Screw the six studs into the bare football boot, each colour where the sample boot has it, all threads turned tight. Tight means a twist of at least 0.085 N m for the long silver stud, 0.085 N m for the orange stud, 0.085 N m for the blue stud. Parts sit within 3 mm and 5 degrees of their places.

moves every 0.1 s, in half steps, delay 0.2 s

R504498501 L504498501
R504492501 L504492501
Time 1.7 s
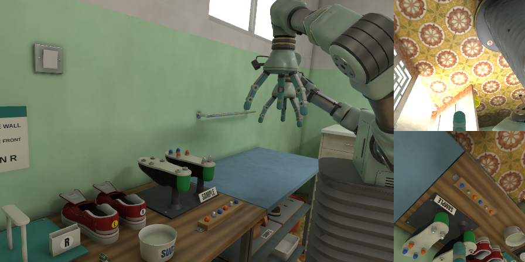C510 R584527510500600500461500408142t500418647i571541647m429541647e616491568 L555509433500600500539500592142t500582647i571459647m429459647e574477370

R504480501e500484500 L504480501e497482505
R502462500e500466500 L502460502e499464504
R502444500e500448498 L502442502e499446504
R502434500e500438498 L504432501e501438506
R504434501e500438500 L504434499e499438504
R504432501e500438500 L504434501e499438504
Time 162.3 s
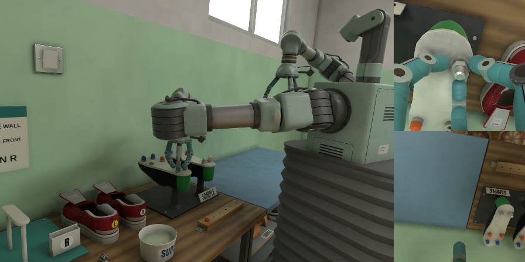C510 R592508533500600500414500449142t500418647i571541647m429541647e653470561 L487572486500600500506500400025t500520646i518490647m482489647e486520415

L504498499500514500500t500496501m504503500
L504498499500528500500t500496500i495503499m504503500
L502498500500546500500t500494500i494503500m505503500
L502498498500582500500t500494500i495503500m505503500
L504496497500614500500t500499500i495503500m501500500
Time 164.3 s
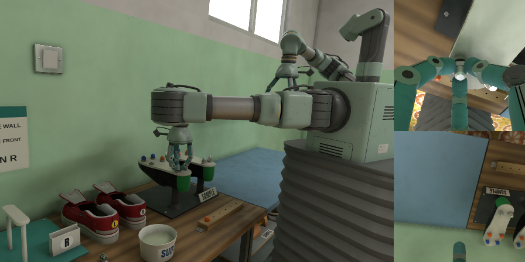C510 R592508533500600500414500449142t500418647i571541647m429541647e653470561 L487573485500600500491500600011t500515647i511494646m488493646e485511415

L504494497500660500500
L504494497500658500500
L504494497500652500500i487507493m511506494
L504494497500612500500e501484506
L504494497500566500500
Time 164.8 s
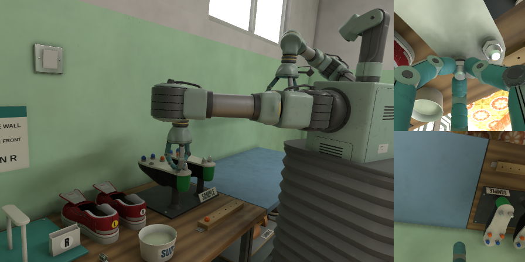C510 R592508533500600500414500449142t500418647i571541647m429541647e653470561 L487573486500600500582500557011t500514646i512494646m488493646e485509415

hold
hold
hold
hold
L506490497500492500500t500492497i490505495m508505496
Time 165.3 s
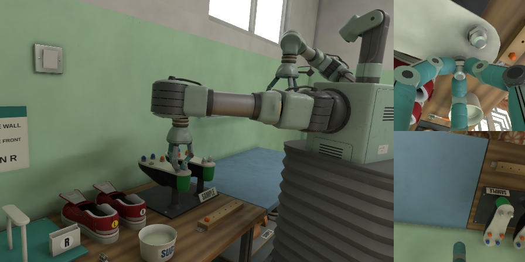C510 R592508533500600500414500449142t500418647i571541647m429541647e653470561 L487573486500600500595500531011t500514646i512494647m488493646e485507415

L506486497500478500500t500497499i497502499m503502499
L506486497500436500500t500501500i501500500m499500500
L504488497500394500500t500502500i502499500m498499500
L504492497500362500500t500504500i502498499m497498500
L504498497498348500500t500505500i503498499m495497500
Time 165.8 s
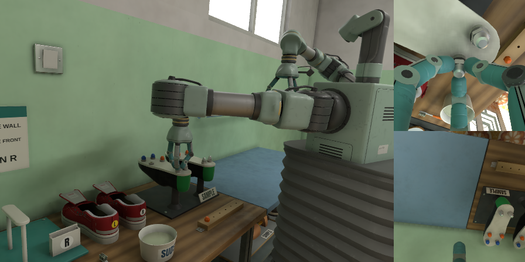C510 R592508532500600500414500449142t500418647i571541647m429541647e653470561 L487571485500600500579500561015t500516647i514493647m487492646e485507414

L502498500498342500500i504496499
L502498500498340500500i503497500
L502496500500340500500t500501500i502498500m498499500
L504496499500340502500
L504496499500340502500
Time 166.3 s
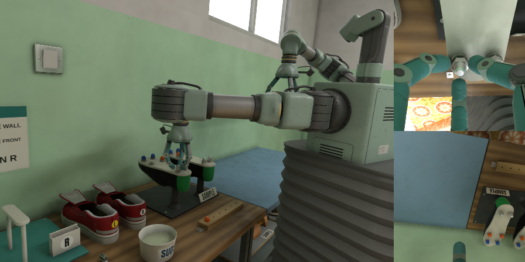C510 R592508533500600500414500449142t500418647i571541647m429541647e653471561 L487571485500600500497500600024t500520647i518490646m483490646e485510415

L504498499500340502500
L504498501500338500500e499510508
L502498502500338500500
L502496500500338500500
L502496500500340500500
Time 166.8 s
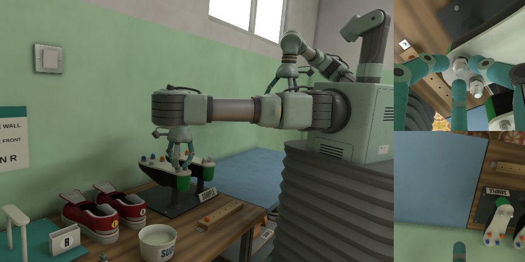C510 R592508533500600500414500449142t500418647i571541647m429541647e653470561 L487571485500600500411500545025t500520647i518489646m482489646e485513415

L502496500500340500500
L502498500500340500500
L504498499500338500500
L502496500500338500500
L504496499500338500500
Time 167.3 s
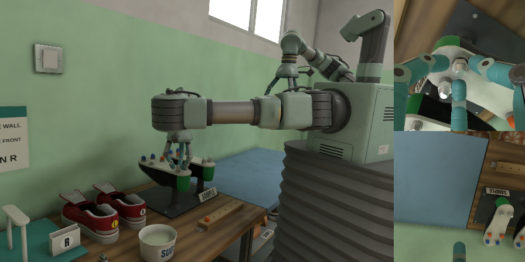C510 R592508533500600500414500449142t500418647i571541647m429541647e653470561 L487571486500600500424500435025t500520647i518489646m482489646e485516415

L502496500500344500500
L502500498500372500500
L502504498500406500500
L502504498500444500500
hold
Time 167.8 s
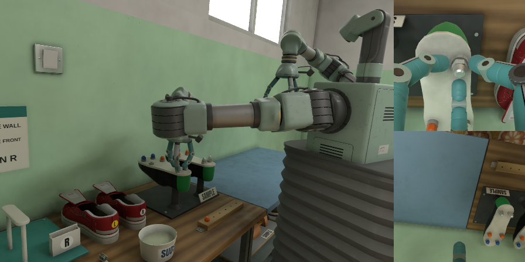C510 R592508533500600500414500449142t500418647i571541647m429541647e653470561 L487572486500600500498500400025t500520647i518489646m482489646e486520415

hold
L504498499500496500500
hold
hold
L504496501500506500500t500496500i497502500m503502500
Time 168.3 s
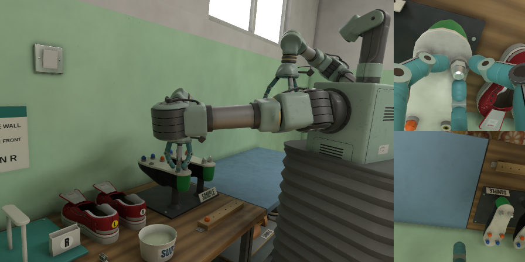C510 R592508533500600500414500449142t500418647i571541647m429541647e653470561 L487572485500600500511500401025t500520647i518489646m482489646e486521415

L502496502500514500500t500495500i496502500m504503500
L502496502500528500500t500495500i496502500
L502496500500546500500t500495500i496502500m504503500
L504498499500580502500t500499500i496503500m504502500
L504498499500612502500i496503500m504502500
L506498499500636500500i496503500m500499500
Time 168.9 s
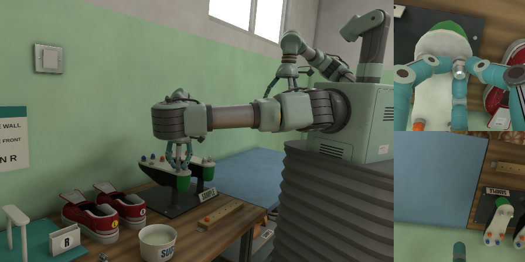C510 R592508533500600500414500449142t500418647i571541647m429541647e653470561 L487572486500600500488500401015t500515647i513492647m486493647e486520415

L504498499500646500500t500494498i497502498m505502497
L504498497500652500500t500490496i493504495m510505494
L504496497500654500500t500487494i490506493m514507492
L504496499500654500500i490507494
L504496499500654500500t500489495e498480502
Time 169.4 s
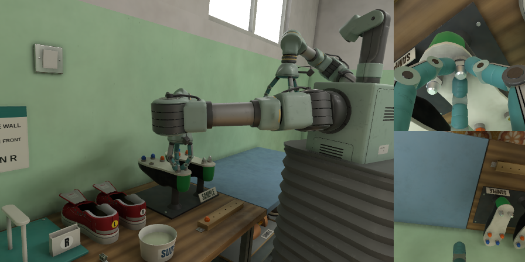C510 R592508533500600500414500449142t500418647i571541647m429541647e653470561 L487573486500600500418500443012t500515647i511493646m487493646e486517415

L504496499500654500500
L506496499500654500500
L506496499500654500500
L506496497500654500500m511508494
L504496497500654500500
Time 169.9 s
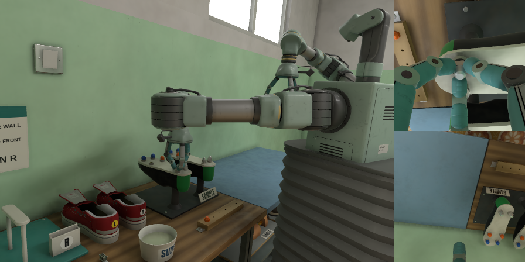C510 R592508533500600500414500449142t500418647i571541647m429541647e653470561 L487573486500600500409500541011t500514647i511494646m488493646e485513415

L504496497500654500500
L504496497500654500500
L504496499500654500500
L504496499500654500500
L504496499500654498500
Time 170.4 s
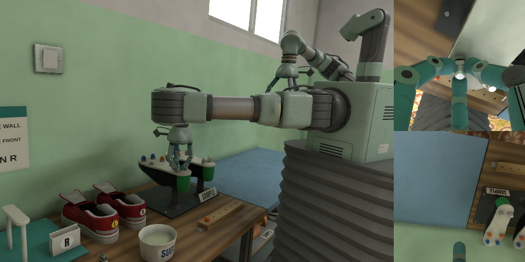C510 R592508533500600500414500449142t500418647i571541647m429541647e653470561 L487573485499600500498500600011t500514647i512494646m488493646e485511415

L504496499500656498500
Re498502498 L504496499500656500500e499480506
L504496499500654500500
L504494499500646500500
L504496497500608500500
